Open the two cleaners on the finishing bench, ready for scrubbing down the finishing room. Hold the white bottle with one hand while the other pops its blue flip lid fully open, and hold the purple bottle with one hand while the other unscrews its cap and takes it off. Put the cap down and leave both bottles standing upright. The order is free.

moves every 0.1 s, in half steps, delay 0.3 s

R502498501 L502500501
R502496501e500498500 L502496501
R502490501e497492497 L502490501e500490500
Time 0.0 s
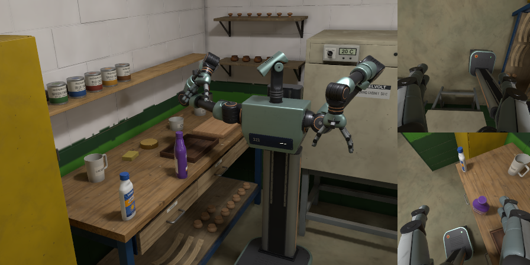C521 R489635722461573444428514568126t500425646i512574647m488574647e478651795 L631663620500600500412500547126t500575645i512426647m488426647e687595676

R502480501e497482497 L500480500e500480500
R500470500e500472500 L500472500e500472500
R502462501e500462500 L502462501e500462500
R502454501e514454515 L502454501e499458502
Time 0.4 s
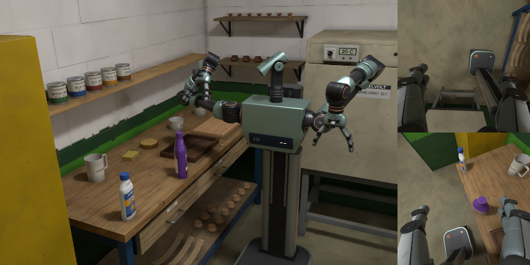C521 R489634722461573444428514568126t500425646i512574647m488574647e478650795 L632662620500600500412500547126t500575645i512426647m488426647e687594676

R502446501e544442539 L502446501e496452505
R504444501e550438541 L501446503e494452506
R503448503e529446522 L503450503e497454503
R502454501e500458500 L502456501e500458500
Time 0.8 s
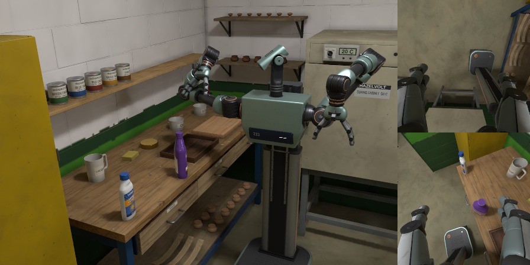C521 R489625722461573444428514568126t500425646i512574647m488574647e479643796 L631653620500600500412500547126t500575645i512426647m488426647e687587676

R501458498e495460496 L501458498e503458499
R501458498e500458500 L499458497e500458500
R500456500e497458497 L500458500e500458500
R502454501e500456500 L501456503e500456500
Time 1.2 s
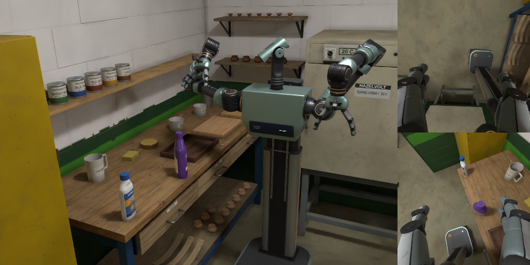C521 R489615722461573444428514568126t500425646i512574647m488574647e486631802 L632643620500600500412500547126t500575645i512426647m488426647e686577677

R502456501e493460496 L501458503e503458499
R502454501e500456500 L502454501e500456500
R502456501e495460496 L502458501e501458498
R502456501e503456503 L500456500e500456500
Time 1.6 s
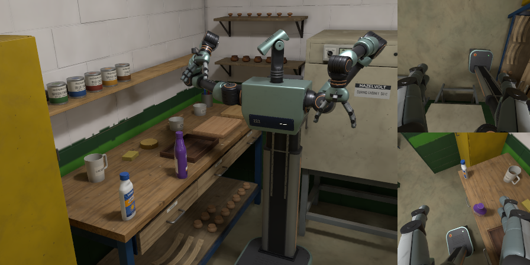C521 R489606722461573444428514568126t500425646i512574647m488574647e486623801 L631635620500600500412500547126t500575645i512426647m488426647e686569677

R502456501e495458496 L500456500e500456500
R502456501e500456500 L502454501e500456500
R502454501e503454503 L502454501e500456500
R502452501e507454504 L502454501e500456500
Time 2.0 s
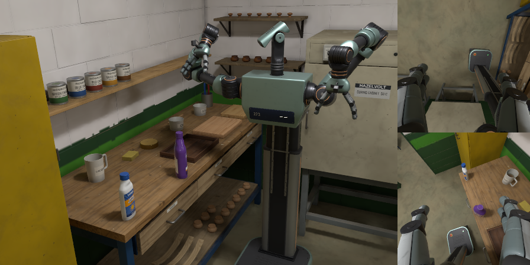C521 R489597722461573444428514568126t500425646i512574647m488574647e485613801 L631626620500600500412500547126t500575645i512426647m488426647e686560677

R502454501e499456497 L502456501e501456498
R502456501e494460494 L502458501e503458499
R500456500e497458497 L500456500e500456500
R500456500e502456501 L500456500e500458500
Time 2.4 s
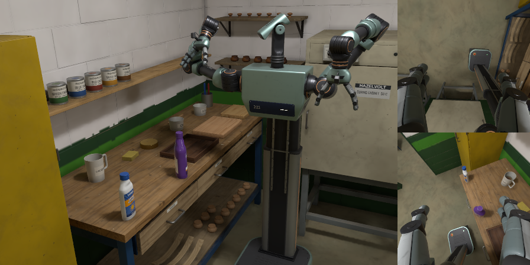C521 R489588722461573444428514568126t500425646i512574647m488574647e486604802 L631616620500600500412500547126t500575645i512426647m488426647e686550677

R500456500e497458497 L502456501e500458500
R502456501e497458497 L502456501e501458498
R502456501e497458497 L502456501e500456500
R502460501e487462489 L502460501e501458498
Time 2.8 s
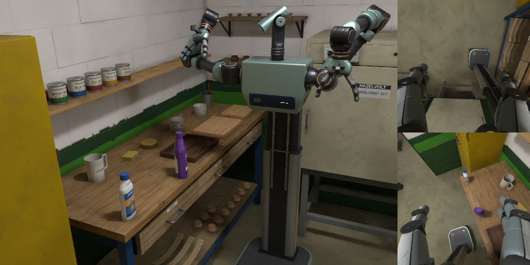C521 R489579722461573444428514568126t500425646i512574647m488574647e486595801 L631607620500600500412500547126t500575645i512426647m488426647e686541677

R502468501e454476460 L502468501e506464494
R502478501e453484458 L500478500e506472494
R501488498e478490478 L499488497e503484497
hold
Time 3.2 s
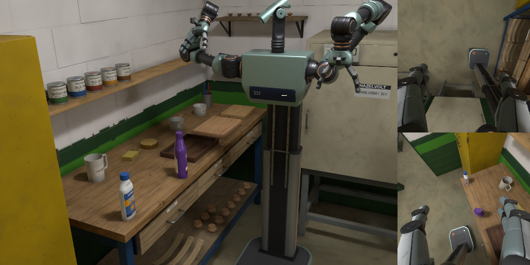C521 R489571722461573444428514568126t500425646i512574647m488574647e484587800 L632599620500600500412500547126t500575645i512426647m488426647e686533677

hold
hold
hold
hold
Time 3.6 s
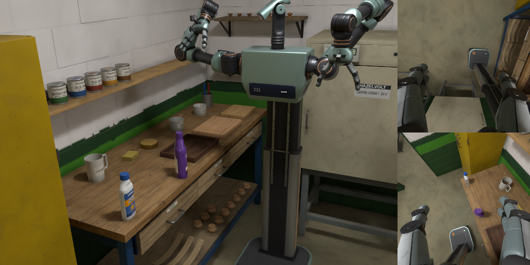C521 R489569721461573444428514568126t500425646i512574647m488574647e478585795 L631597619500600500412500547126t500575645i512426647m488426647e687529675

R497506489503508484500t500508500i500492500m500492500 L482504490505504512500t500492500i500509500m500509500
R491518474505516466500t500510501i500496501m500496501 L459512476509510526500t500488500i500512500m500512500
R490530459511528447500t500515504i500489503m500489503 L437520461514514542500t500489500i500511500m500511500
R486538445514536435500t500502499i500497499m500497499 L418526447516514555500t500491499i500511499m500511499
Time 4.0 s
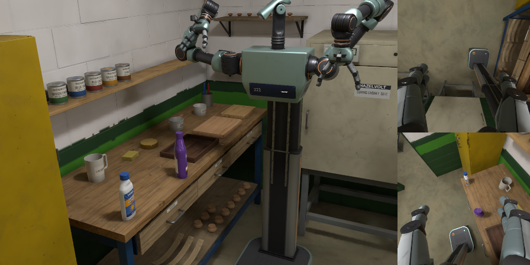C521 R489569722461573444428514568126t500425646i512574647m488574647e478585795 L631597620500600500412500548126t500575645i512426647m488426647e687529676

R484546445518546430500t500499499i500498499m500498499 L409532437517512566500t500493500i500511500m500511500
R485550447520548431500i500501498m500501498 L411534438517506573500t500494500i500511500m500511500
R484554453526550431500t500500499i500498499m500498499 L411534438515498576500t500494500i500512500m500512500
R480554458530552434500t500503500i500498500m500498500 L416534441515490578500t500493500i500512500m500512500
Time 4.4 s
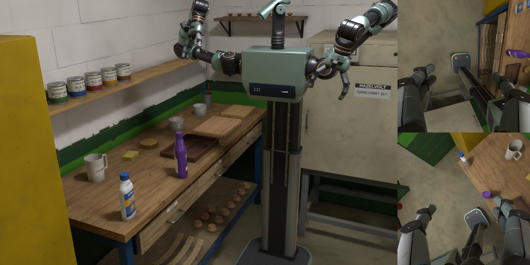C521 R487576714483589457454531583110t500437647i512564648m488564648e477580792 L616601612469594512422468554103t500561646i512441647m488441647e690534663

R481554467532554439500t500518502i500486502m500486502 L430534448515478576500t500492500i500505500m500505500
R481556473535554442500t500501500i500499500m500499500 L443534454517470573500t500492500i500505500m500505500
R483554480536552446500t500509501i500492501m500492501 L458532459517464564500t500491500i500503500m500503500
R482548484534546454500t500492498i500505499m500505499 L471528466519460552500t500502500i500501500m500501500
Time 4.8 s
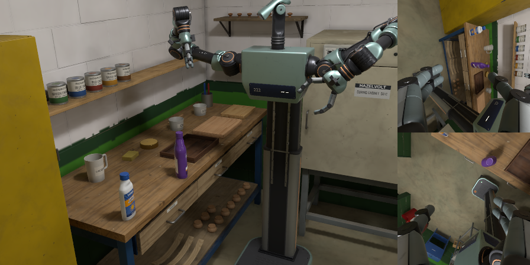C521 R484588703517595476503524597109t500436646i512563647m488563647e470578783 L597608599425563520450427546081t500554646i512455647m488455647e695549644

R481546488534542460500i500504499m500504499 L479526474519460544500t500494500i500508500m500508500
R483544495534538465500 L486526479518460535500t500499500i500501500m500501500e534632513
R486540498531536470500e487530483 L493524481519462531500t500495500e524620518
R486544498534538467500 L497522482519462527500i500500499m500500499e513594519
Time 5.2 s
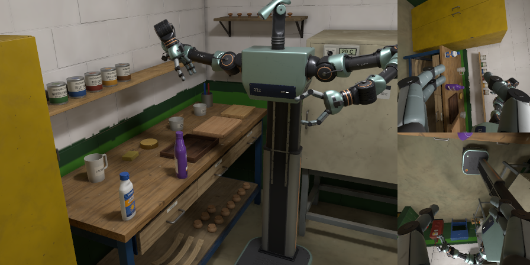C521 R480599699547588489540490591100t500441647i512558648m488558648e465582777 L588614590403524502477406525073t500548646i512458647m488458647e703574637

R482556498544546460500 L497524484520462521500t500497500i500499500m500499500e508582521
R477564501552548456500 L498524487519464514500e505590525
R477570505558550456500 L498524487519466512500e496606532
R477566512558548458500 L500520487520468511500e486614536
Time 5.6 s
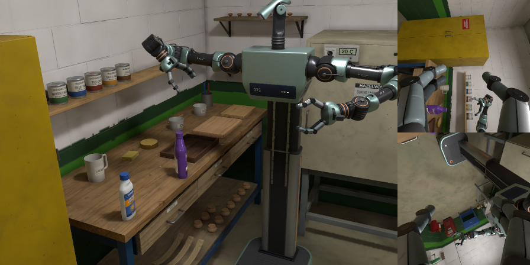C521 R478608697565576494556457571108t500437645i512562647m488562647e463586773 L587619584403504478494400507066t500544646i512460646m488460646e708598640

R480564517557546460500 L500522487523464507500e471626539
R483562520557544460500e497520497 L499524483527462507500
R484562522556540463500e499510497 L493528481532466504500
R484558524553536467500e499502496 L489532482537472501500
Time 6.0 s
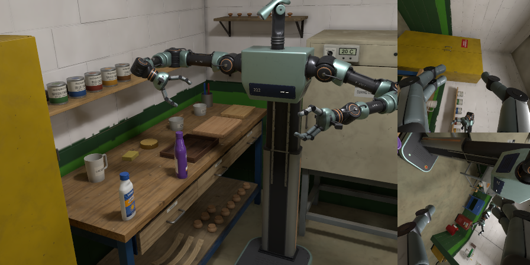C521 R473621698585553494553419524108t500437645i512562647m488562647e462589772 L586624580411501455503400492066t500542646i512459647m488459647e708619646

R483556526550534468500e502526507 L483534482539478498500
R485554529548532467500e509556518 L477534480539486496500
R488554532546532467500e510558516 L469534479540492492500
R487562540551534464500e510538516 L454540479546498487500
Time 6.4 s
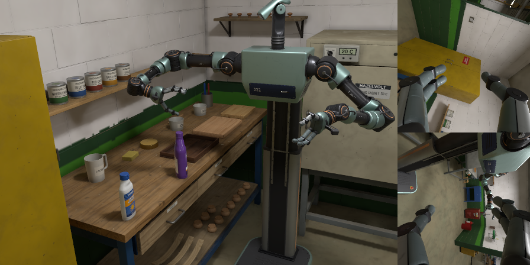C521 R469634702593533485529407476108t500437645i512562647m488562647e462593771 L584631576423512437509405470066t500542646i512459647m488459647e694646654

R486574550557540460500e513532519 L438550476554502482500
R485586558558546456500e517534526 L424554476559508475500
R485596567556552455500 L411554478560514469500
R484604575551558458500 L406550485559518466500
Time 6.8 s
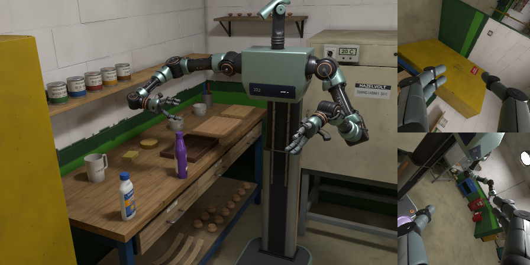C521 R465646709594516471495419441108t500437645i512562647m488562647e464603774 L576640571427536441505418443066t500542646i512459647m488459647e668663653

R488606578546562462500 L412542493553518465500
R494608584544566468500 L420536500546518462500
R496606585540566473500 L427532504539516464500
R497602583537568476500 L432528508532514466500
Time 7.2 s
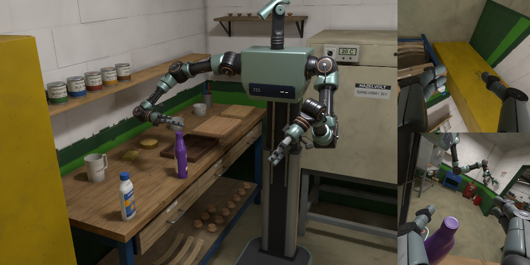C521 R461667722580504440447456428108t500437645i512562647m488562647e469611781 L557652567434570471483449416065t500542646i512459647m488459647e631661641

R498596579532568479500 L436526511526512466500
R499578569529558482500 L441522515521510467500
R499558554521544486500 L448520519516510469500
R501530530511524491500 L463516517510510476500
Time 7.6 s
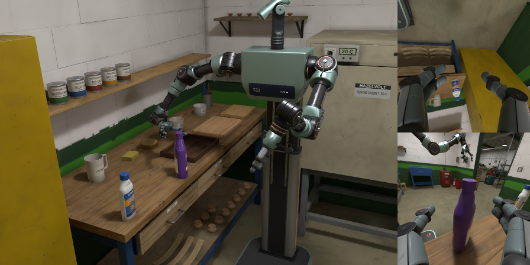C521 R458689738544512411412487455108t500437645i512562647m488562647e479618792 L541659569453588499464479409065t500542646i512459647m488459647e607645631

L476512515505508483500
R503498499 L491506508
L499502504
hold
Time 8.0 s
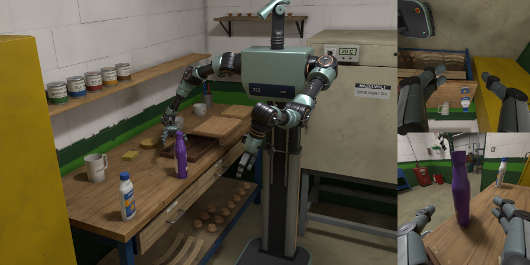C521 R457700747521520404402501479108t500437645i512562647m488562647e488621799 L531663573472595512455497411065t500542646i512459647m488459647e594629628

hold
hold
hold
L506496502
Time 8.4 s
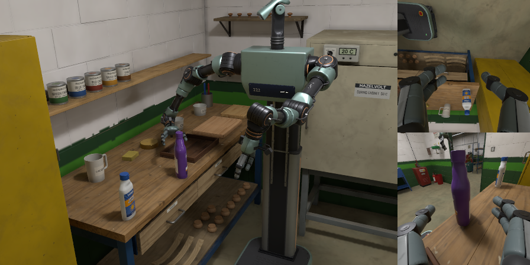C521 R457700747521520404402500479108t500437645i512562647m488562647e488621799 L530664573474596512454499411065t500542646i512459647m488459647e593626628

R504496499
L508496502
hold
R504496501
hold
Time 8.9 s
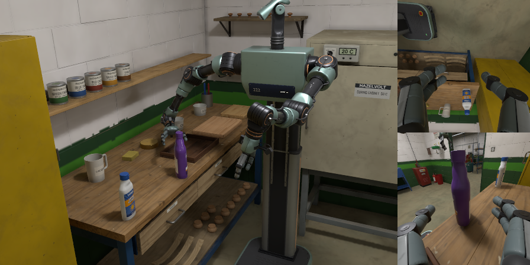C521 R457700747521520404402500479108t500437645i512562647m488562647e488621799 L531663574474596512454499411065t500542646i512459647m488459647e593627628

R506500496t500507500i500496500m500496500
R508506482
R514512464i500495500m500495500
R517516447501500503500i500495500m500495500
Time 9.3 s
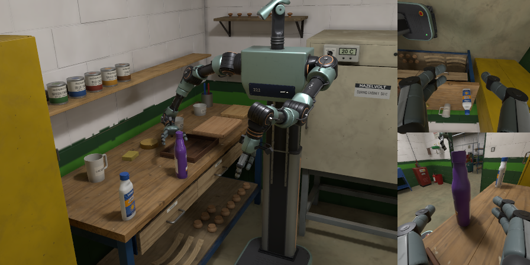C521 R457700747521520404402500479108t500437645i512562647m488562647e488620799 L531663574474596512454499411065t500542646i512459647m488459647e593627628

R523522434i500495500m500495500
R523524430t500501500i500495500m500495500
R523524430t500502500i500495500m500495500
R521522433t500503500i500495500m500495500
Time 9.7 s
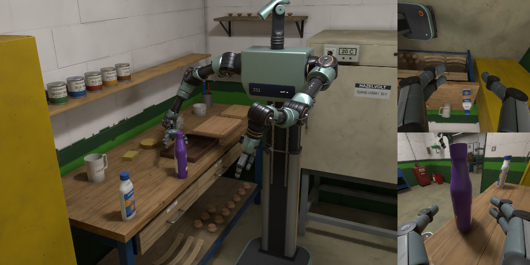C521 R460703738521521404402500479096t500443645i512556647m488556647e488622799 L531663574474596512454499411065t500542646i512459647m488459647e593627628

R518520445t500503500i500495500m500495500
R516514457t500504500i500495500m500495500
R511508472t500504500i500495500m500495500
R506502487t500504500i500495500m500495500
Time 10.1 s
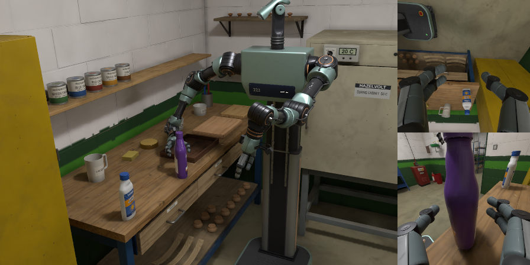C521 R464708724521521404402500479088t500445645i512550647m488550647e491628797 L531663574474596512454499411065t500542646i512459647m488459647e593627628

Rt500504500i500495500m500495500
Rt500504500i500495500m500495500
Rt500504500i500495500m500495500
Rt500504500i500495500m500495500
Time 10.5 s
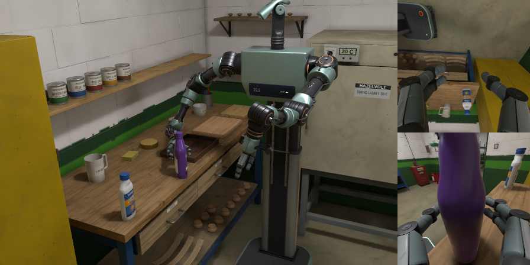C521 R465710719521521404402500479078t500450645i512545647m488545647e493632796 L531663574474596512454499411065t500542646i512459647m488459647e593627628

Rt500504500i500495500m500495500
Rt500505500i500495500m500495500
Rt500505500i500495500m500495500
Rt500505500i500495500m500495500
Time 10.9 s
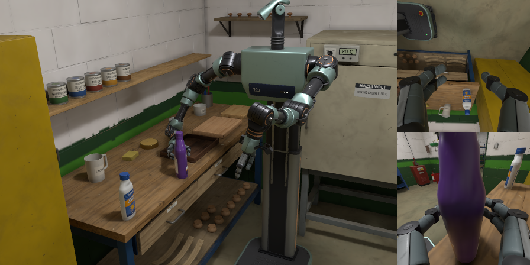C521 R465710719521521404402500479068t500454645i512539647m488539647e493632796 L531663574474596512454499411065t500542646i512459647m488459647e593627628

Rt500505500i500499500m500500499
Rt500505500i500501500m500501500 L504498501
Rt500511499i500491499m500491499
Rt500523495i500480496m500480496
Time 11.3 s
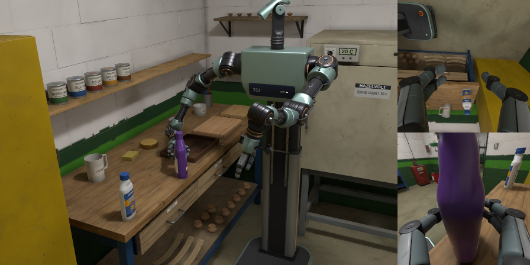C521 R465710719521521404402500479059t500459645i512535647m488536647e493632796 L531663574474596512454499411065t500542646i512459647m488459647e593627628

R502496501t500534489i500470492m500470492
R503478497
R505458491497496501500t500535488i500470491m500470492
R512446457490486499500
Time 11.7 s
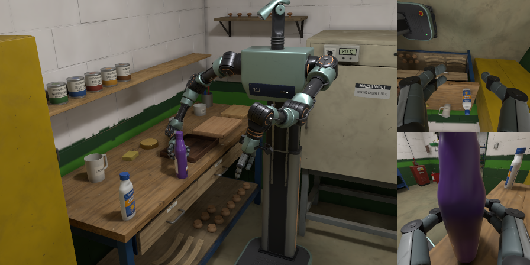C521 R465710719521521404402500479055t500462645i512535647m488535646e493632796 L531663574474596512454499411065t500542646i512459647m488459647e593627628

R519448422486478498500
R525456395484474497500
R529466390486474498500
R530478388490478497500
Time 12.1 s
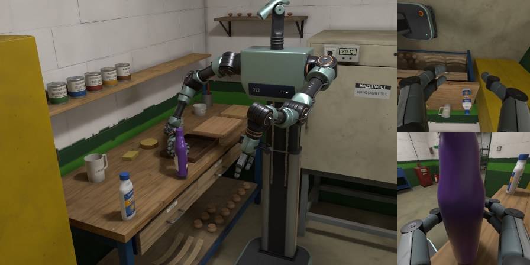C521 R466704714526518405404499473054t500463645i512534647m488534646e489627796 L530663574474596512454499411065t500542646i512459647m488459647e593627628

R529486390494480498500
R534494389496484499500
R535500391499488497500
R537504390499492497500
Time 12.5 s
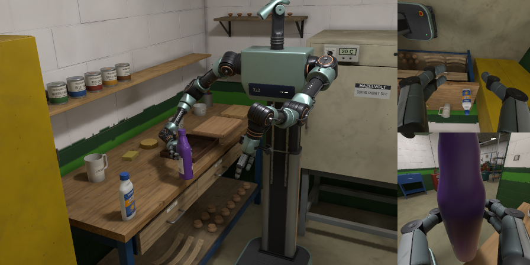C521 R472699690543509410410499457054t500463645i512534647m488534647e490639788 L531664573474596512454499411065t500542646i512459647m488459647e593627628

R538508388501492498500
R539512393503494499500
R538514395504496501500
R540516395506498502500
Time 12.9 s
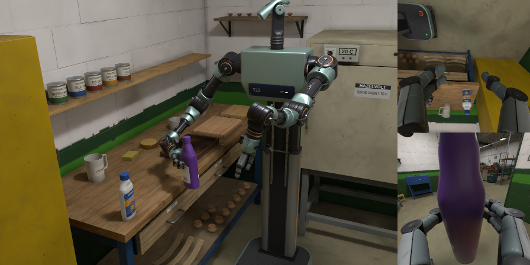C521 R479700667551507414414499449054t500463645i512534647m488534647e495656772 L531663574474596512454499411065t500542646i512459647m488459647e593627628

R542516396505498504500
R544518396507498504500
R543516398506498506500
R545516399508498509500
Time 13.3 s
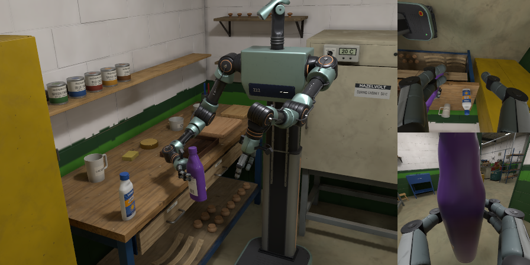C521 R486705644554510416416501446054t500463645i512534647m488534646e502666753 L531664573474596512454499411065t500542646i512459647m488459647e593627628

R548516396507500511500
R549516398508500513500
R549516400510500516500
R551514401511502518500
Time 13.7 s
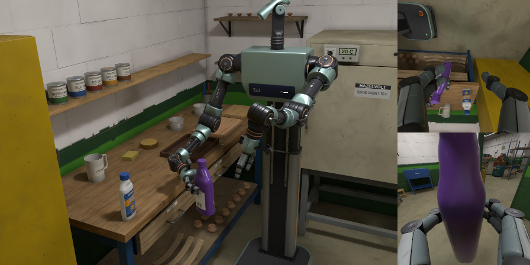C521 R495710622555517418417500444054t500463645i512534647m488534647e507669732 L531664573474596512454499411065t500542646i512459647m488459647e593628629

R553512399510502520500 L505498504
R555510402512504523500 L503510505
R553508406512504523500 L500524506500498500500
R547504427510504522500 L498540508
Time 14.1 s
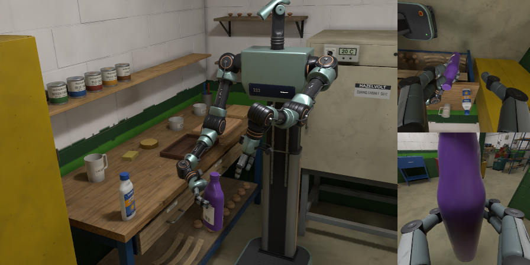C521 R505715601552528419417494445054t500463645i512534647m488534647e513667714 L531664573474596512454499411065t500542646i512459647m488459647e593628629

R536498446507502519500 L496548507500498500500
R521496475 L495546509500498500500
L497536510500496500500
L499520508500498500500
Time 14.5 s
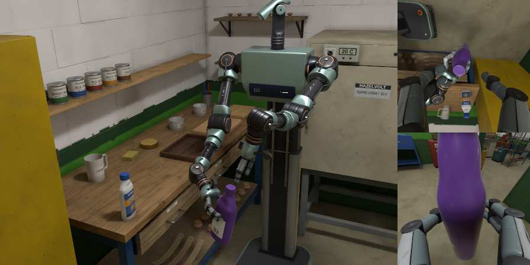C521 R515718583545542421417486446054t500463645i512534646m488534647e518660697 L530670573474596512455499411065t500542646i512459647m488459647e593629629

hold
hold
hold
hold
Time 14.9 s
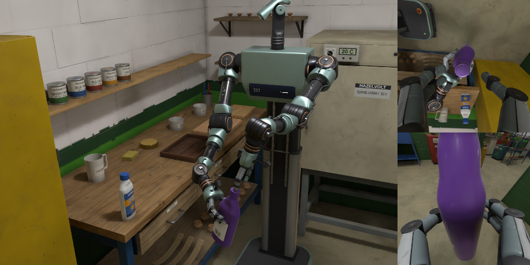C521 R516718580544543421418484446054t500463645i512534646m488534647e520658693 L529677574474596513456500410065t500542646i512459647m488459647e593631630

hold
R500492506501502503500 L502494507
hold
hold
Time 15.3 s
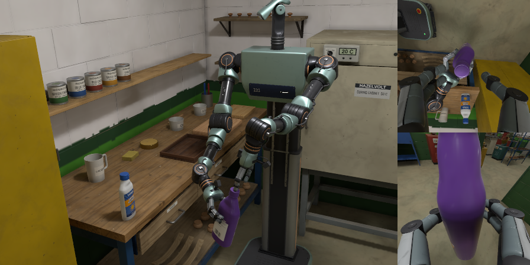C521 R517718580544543421418484446054t500463645i512534646m488534647e520658693 L529677574474596512456500410065t500542646i512459647m488459647e593631630

hold
hold
L496508511497500497500t500497500i500503500m500503500
L490520518495498496500t500495500i500505500m500505500
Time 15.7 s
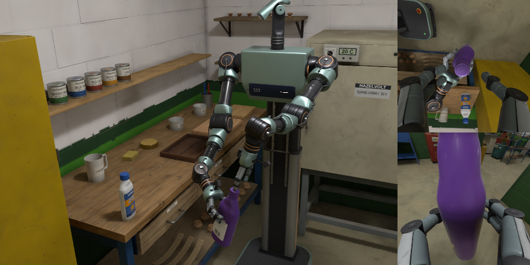C521 R516718581543544421417484446054t500463645i512534646m488534647e520658694 L529677574474596512456500410065t500542646i512459647m488459647e593631631

L487532521495498496500
L491534516495500496500t500495500i500505500m500505500
L492528512t500495500i500505500m500505500
L495520509t500495500i500505500m500505500
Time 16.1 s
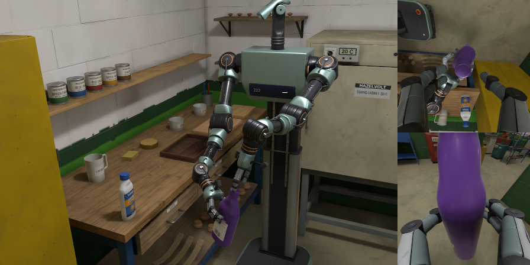C521 R516718580543544421417484446054t500463645i512534646m488534647e520658694 L527680576475596510457499410060t500539646i512462647m488462647e592632632

L501510504t500495500i500505500m500505500
Lt500494500i500505500m500505500
Lt500494500i500505500m500505500
Lt500494500i500505500m500505500
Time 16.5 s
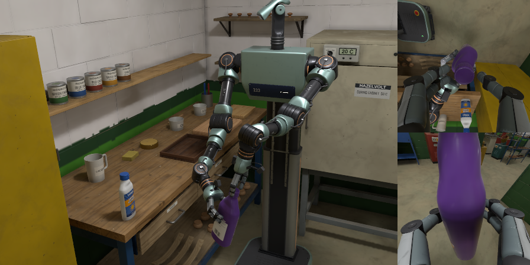C521 R516718581543544421417484446054t500463645i512534646m488534647e520658694 L525686577477597509456498410049t500534646i512467647m488467647e591632634

Lt500494500i500505500m500505500
Lt500499500i500505500m500505500
Li500505500m500505500
Li500505500m500501500
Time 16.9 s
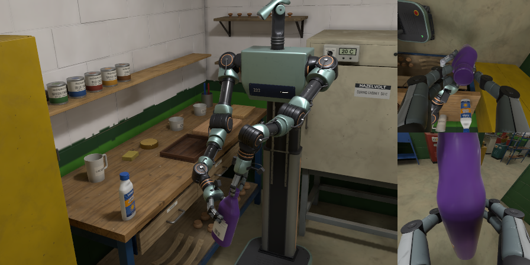C521 R516718581543544421417484446054t500463645i512534646m488534647e520658694 L525686577477597509456498410037t500527646i512473647m488473647e591632634

Li500505500
Lt500497499i500501500m500502500
Lt500484495i500509497m500511497
Lt500474490i500517493m500519493
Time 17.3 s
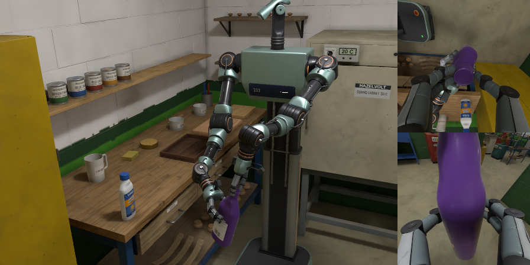C521 R516718581543544421417484446054t500463645i512534646m488534647e520658694 L525686577477597509456498410034t500528646i512478647m488476647e591632634

Lt500477491i500516494m500517494
Lt500475490i500518493m500519493
Lt500480493i500514495m500515495
Lt500493499i500505499m500505499
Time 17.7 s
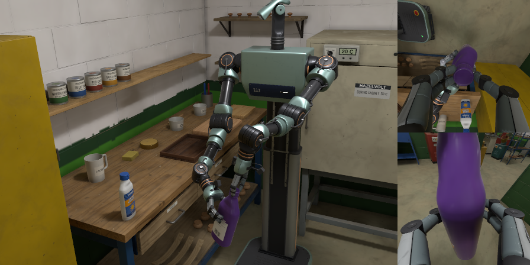C521 R516718581543544421417484446054t500463645i512534646m488534647e520658694 L525686577477597509456498410030t500525645i512479646m488477646e591632634

R501492504 Lt500501500i500499500m500499500
Lt500502500i500498500m500498500
Lt500503500i500497500m500497500
Lt500503500i500497500m500497500
